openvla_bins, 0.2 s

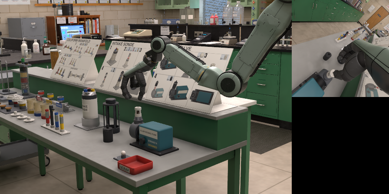R -51 -4 1762, 1 98 21, -87 -10 48, 40, tips 20 28 148, 31 87 150, 8 86 150, -13 48 79. Base. Camera 578, -2 -98 -21

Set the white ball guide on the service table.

138 133 128 128 128 128 97 128 125 128 128 128 128 128 130 128 128 127 129 128 128 128
